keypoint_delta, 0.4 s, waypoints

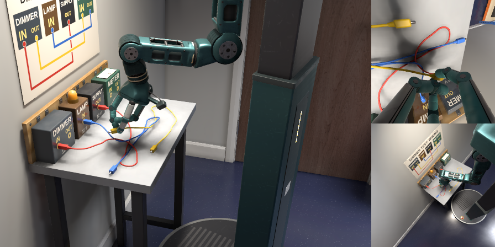R -175 600 1082, -38 89 -24, -75 -45 -49, 17, tips 0 23 124, 12 7 150, -12 7 149. Base. Camera 672, 1 47 88, 100 -3 0

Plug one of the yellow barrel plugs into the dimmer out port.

R472500466473492527489505558t500500500i483490489m516490489 B500500500
